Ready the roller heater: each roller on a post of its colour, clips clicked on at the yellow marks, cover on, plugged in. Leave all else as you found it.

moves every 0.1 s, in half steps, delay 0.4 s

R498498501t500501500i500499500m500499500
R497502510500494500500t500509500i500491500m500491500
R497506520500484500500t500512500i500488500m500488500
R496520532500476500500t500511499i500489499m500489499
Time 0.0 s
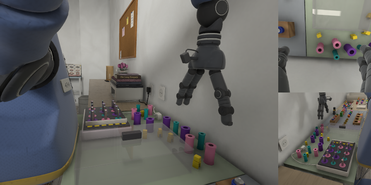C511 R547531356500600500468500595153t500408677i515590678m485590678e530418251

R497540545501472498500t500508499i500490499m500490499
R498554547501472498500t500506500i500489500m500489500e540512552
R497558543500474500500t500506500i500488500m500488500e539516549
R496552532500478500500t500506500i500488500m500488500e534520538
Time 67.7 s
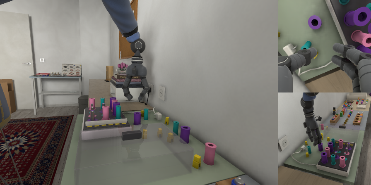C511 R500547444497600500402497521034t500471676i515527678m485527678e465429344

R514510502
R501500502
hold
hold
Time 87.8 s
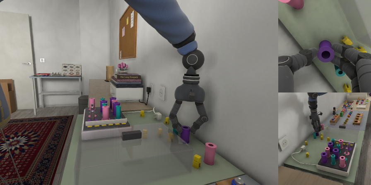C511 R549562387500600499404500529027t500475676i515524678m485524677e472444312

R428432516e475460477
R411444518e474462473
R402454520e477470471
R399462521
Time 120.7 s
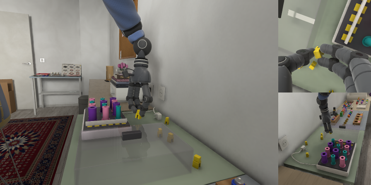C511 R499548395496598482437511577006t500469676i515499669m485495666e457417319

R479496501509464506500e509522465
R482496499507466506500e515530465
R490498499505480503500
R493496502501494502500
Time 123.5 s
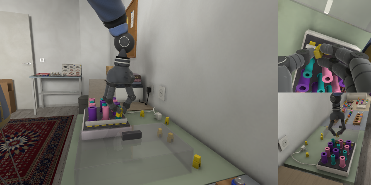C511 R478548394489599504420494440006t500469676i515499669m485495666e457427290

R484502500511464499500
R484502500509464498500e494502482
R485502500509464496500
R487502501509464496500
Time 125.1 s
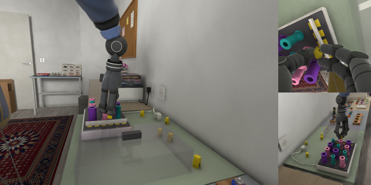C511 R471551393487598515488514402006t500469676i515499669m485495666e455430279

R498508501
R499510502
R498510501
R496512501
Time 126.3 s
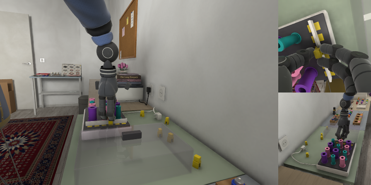C511 R471557393499599516495516401006t500469676i515499668m485495666e456433278

Ri500501500m500503502
Rt500500501i500501501m500500501
Rt500503500i500500502m500499500
Rt500503500i500500502
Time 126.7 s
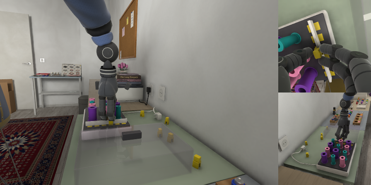C511 R471557393499599516495516401018t500459676i515499668m485499670e456433279

Ri500500501
hold
hold
R498480501494500498500
R498464501488500499500
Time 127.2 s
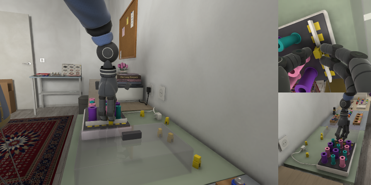C511 R471557393499599516495516401018t500460676i515500670m485500671e456433279

R496458499486500498500
R497464489484500500500
R499476473484500500500
R499488465486500498500
R496500474492500500500
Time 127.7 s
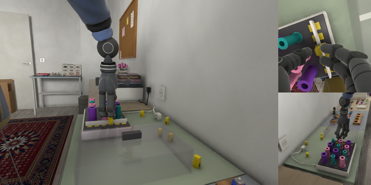C511 R471551393499600509496509401018t500460676i515500670m485500671e455427283

R498510493e504500507
R498516501
R497514503
R496518499
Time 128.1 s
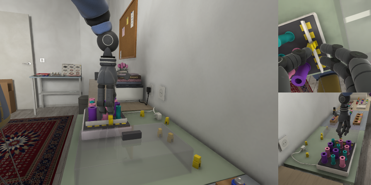C511 R471549386499600500496500400018t500460676i515500670m485500671e453423285

R496524499t500499501
R498526499t500499502
R499530498t500498502
R497530497t500498502
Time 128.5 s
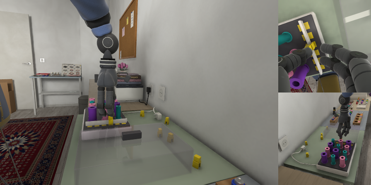C511 R471550387500600501496501400016t500461676i515500670m485500671e454423286

R497530497
hold
hold
R497506497t500498501
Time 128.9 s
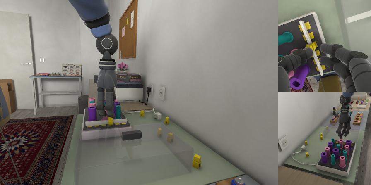C511 R471551387500600504496504400015t500463675i515500670m485500671e454426283

R497482497
R496466501
R496452507e484466521
R508452525498494499500
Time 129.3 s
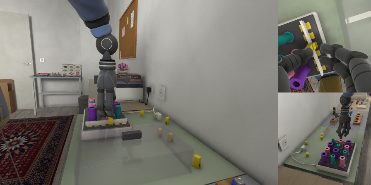C511 R471551387500600505496505400015t500462675i515500670m485500671e454426282

R523458545502486501500
R540480570503484503500
R550500587503484503500
R552512594506484502500e533510581
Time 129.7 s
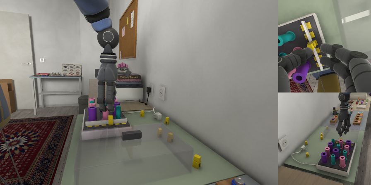C511 R472543389499600501498501400017t500461675i515500670m485500671e451420287

R549516596506484500500
R550518592507486498500
R550522592508486500500
R550526592508486500500
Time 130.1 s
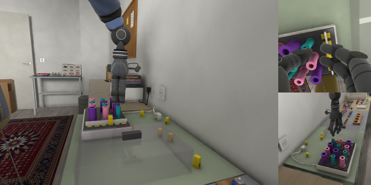C511 R482542406496600503510504401017t500461675i515500670m485500671e456420303

R550530592507486498500e526530581
R549534589507486498500e522532580
R548536587509484498500e523540576
R542540575509486498500
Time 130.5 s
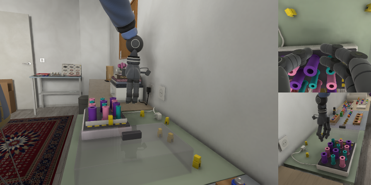C511 R492546424495600507519508402017t500461675i515500670m485500671e461423316

R535538563507488498500
R524536543507490498500
R514530526507492498500
R506516510
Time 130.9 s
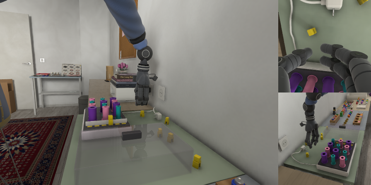C511 R504556445493599511532512406017t500461675i515500670m485500671e467432339

R499504502
hold
hold
R498508501
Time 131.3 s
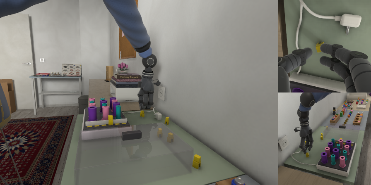C511 R508563452493599514537515408017t500461675i515500670m485500671e470437344

R495516503500502500500
R496522501
R498522501
R498518501
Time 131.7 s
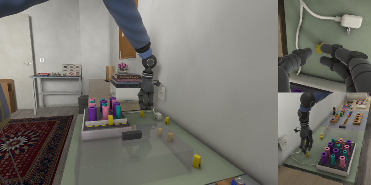C511 R508563452494599514537516408017t500461675i515500670m485500671e470437344

R498510501
R498504499
hold
hold
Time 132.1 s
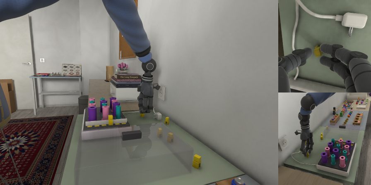C511 R508569452493599514536516408017t500461675i515500670m485500671e472441345

hold
Rt500507502i500496497m500496497
hold
Rt500505500m500497497
Rt500502500
Rt500503499i500498498
